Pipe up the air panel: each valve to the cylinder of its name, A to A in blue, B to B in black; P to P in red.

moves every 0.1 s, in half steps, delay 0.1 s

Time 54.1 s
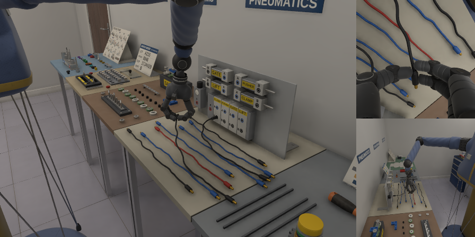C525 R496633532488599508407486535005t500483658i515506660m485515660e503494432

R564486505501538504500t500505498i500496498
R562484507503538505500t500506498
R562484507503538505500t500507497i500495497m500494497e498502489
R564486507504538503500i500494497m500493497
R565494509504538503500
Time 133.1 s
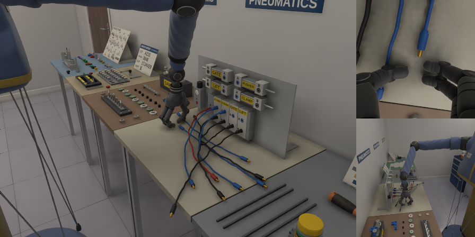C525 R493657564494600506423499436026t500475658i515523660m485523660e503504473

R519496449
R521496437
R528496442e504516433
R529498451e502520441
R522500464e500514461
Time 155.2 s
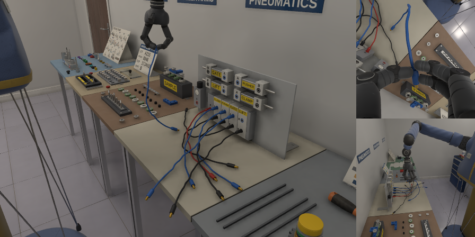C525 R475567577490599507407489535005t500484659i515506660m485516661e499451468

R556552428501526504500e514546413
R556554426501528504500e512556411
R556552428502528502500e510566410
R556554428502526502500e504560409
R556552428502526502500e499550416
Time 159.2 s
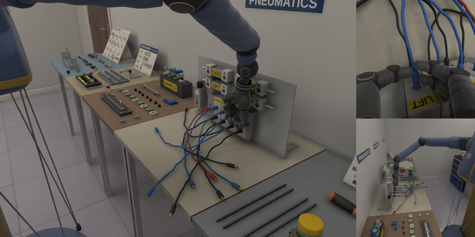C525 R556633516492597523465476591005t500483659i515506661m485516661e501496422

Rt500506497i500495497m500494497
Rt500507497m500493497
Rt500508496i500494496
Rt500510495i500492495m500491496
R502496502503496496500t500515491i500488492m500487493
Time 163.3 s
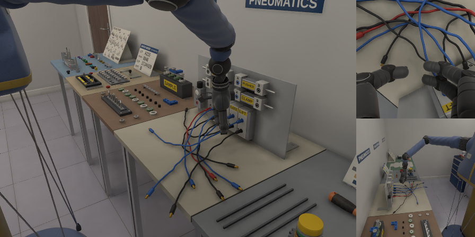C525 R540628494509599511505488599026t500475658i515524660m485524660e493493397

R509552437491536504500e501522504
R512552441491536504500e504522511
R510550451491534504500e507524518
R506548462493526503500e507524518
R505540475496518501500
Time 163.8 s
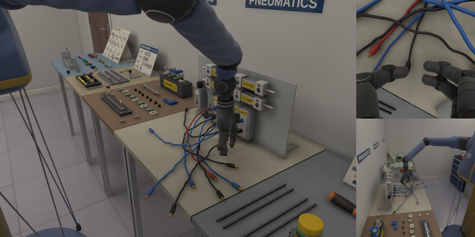C525 R542643477506600500539497592026t500475658i515524660m485524660e492499397

R501522486498510502500
hold
hold
hold
R496516501t500504500i500496500m500496500
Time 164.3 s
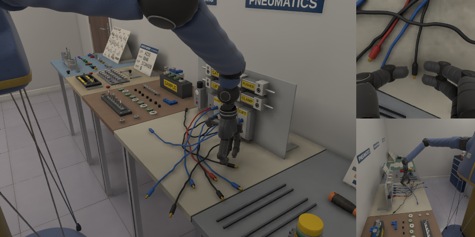C525 R543649473505600498547500588026t500475659i515524660m485524660e493501398

R494536499i500495500m500495500
R494540499t500504500m500495500
R496528499t500503500i500495500m500495500
R498512502t500503500i500495500m500495500
Rt500503500i500495500m500495500
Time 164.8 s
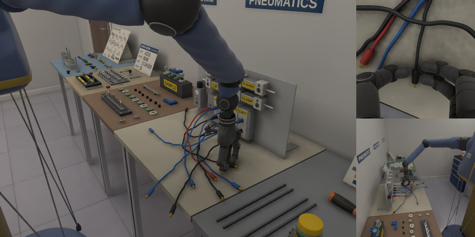C525 R543657473505600497547500588016t500479659i515519660m485518660e494505401

Rt500503500i500496501m500495500
Rt500499500i500496501m500499500
Rt500498500i500496501m500501500
Ri500495500
Ri500495500
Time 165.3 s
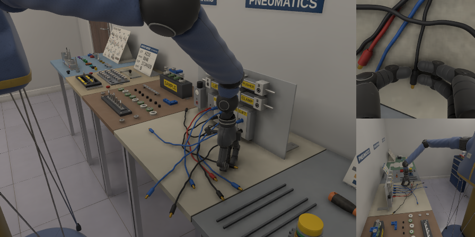C525 R543657473505600498547500588010t500481658i515512660m485515661e494505401

Ri500495500
hold
Ri500496500
Ri500496500
Rt500501500i500499500m500499499
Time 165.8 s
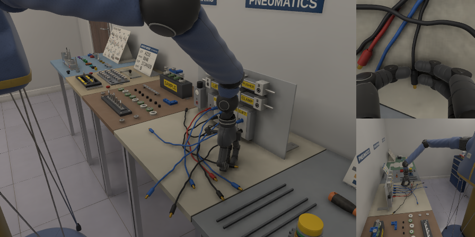C525 R543657473505600498547500588009t500480658i515507660m485516661e494505401

Rt500505499i500499499m500496498
R496496499t500508497i500496498m500494497
R496482499t500510496i500494497m500492497
R498464502498496500500t500508496i500494497m500493497
R501442504500482500500t500505498i500496498m500495498e500472492
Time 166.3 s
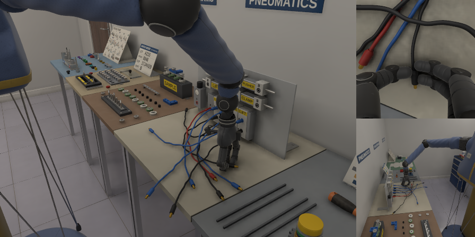C525 R543656473505600498547500588006t500482658i515506660m485515660e493505400

R503426507500470500500t500504499i500497499e500464492
R508416512500464500500t500504498e499460494
R513418515500462502500t500506498i500495498m500494498e502466500
R516418520500462502500t500505498i500496498m500495498e507468507
R520418522500462502500t500506497i500495497m500494497
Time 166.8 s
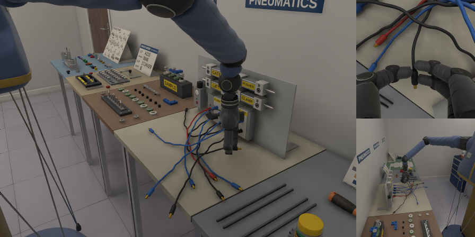C525 R545637476505600499522499598006t500482659i515507661m485515661e493495397

R521418525500462502500t500507497i500494497m500493497
R517422526498462502500t500508496i500493496m500492496
R517418528498462500500t500509496
R516418530498462500500t500509495i500492495m500491495e508464522
R518424532500462502500e512464533
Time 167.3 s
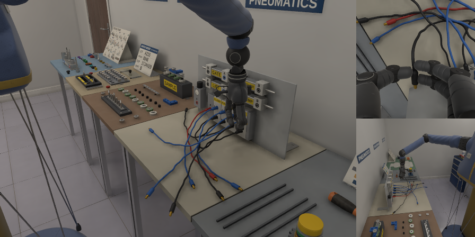C525 R551616482504600501486500599005t500483659i515506661m485515661e493486399

R523432539500462502500
R529464547498468502500m500491496
R533496550498476502500
R528514544500486500500
R518520530
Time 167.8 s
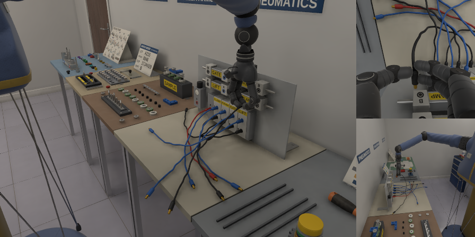C525 R558604493502600501456500590005t500483658i515506661m485515661e497479410

R508512512t500508496i500493496
Rt500506497i500495497m500493497
Rt500505498m500494497
Rt500504498i500496497
hold
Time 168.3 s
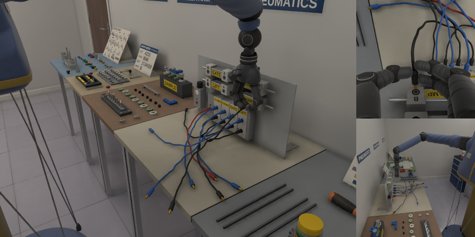C525 R561608497503600502454500589005t500483659i515506661m485515661e499481414

R499498504t500505498
R503498507500502498500
R506498509500504498500
R508498510500504498500
R508500510
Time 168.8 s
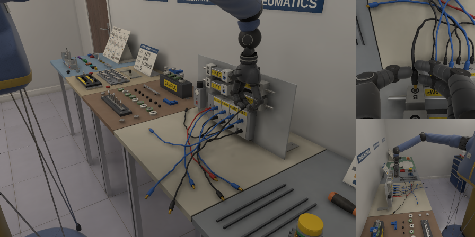C525 R563608498503600502456500590006t500482659i515507661m485515661e499481416

R505502507500502498500
R503502505
R501502504
R501500504
R503498505
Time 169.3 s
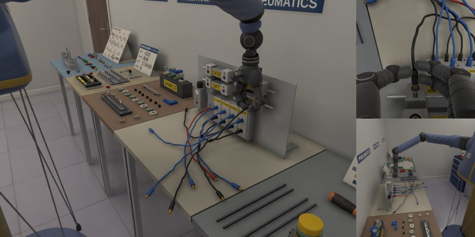C525 R565610500504600502457500590006t500482659i515507661m485515661e500482418

R505494505e503500513
Re503500513
Rt500506497i500494497
Rt500507497m500493497
Rt500508496i500493496
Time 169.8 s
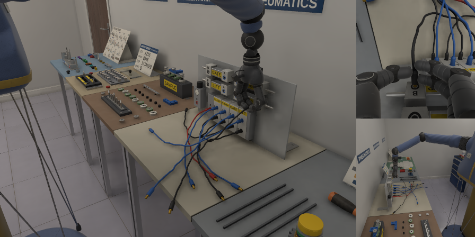C525 R566609500505600502457500590006t500482659i515507661m485514661e500482419

Rt500510495i500491495m500490496
R500498502500496498500t500515491i500487492m500486493
R500498502500494498500t500517490i500486491m500485492
R502496502501494496500
R505496505501494496500m500485492
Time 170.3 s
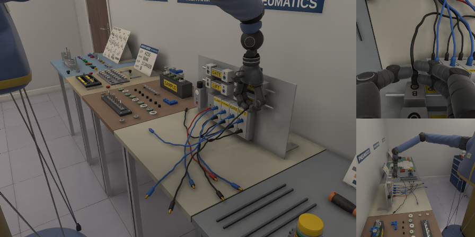C525 R566610501505600503455500589003t500484658i515505661m485514661e500482419

R509496508500494498500
R510496510
R512494513
R516494513
R516494513
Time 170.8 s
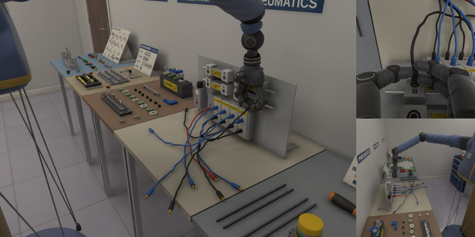C525 R568610501507600503452501588003t500484658i515505661m485514661e500482420

R512496511500500500500i500487491
R512494511
R510494510
R503494507
R497496504
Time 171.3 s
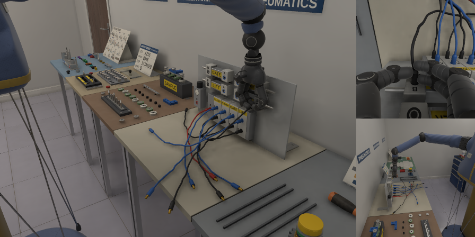C525 R569610502507600503453500588003t500484658i515505660m485514661e501482421

R496496501
R494496501
R494496501
hold
hold
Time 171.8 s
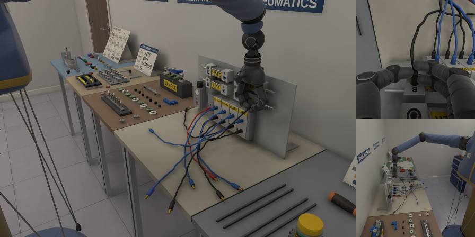C525 R568610502507600503452500588003t500484658i515505660m485514661e500482419

R495496503i500488492
Rt500510494i500496495m500492494
Rt500499499i500509499m500503498
Rt500492501i500517499m500509499
R494496501t500491502i500517500m500510500
R492492498t500491502
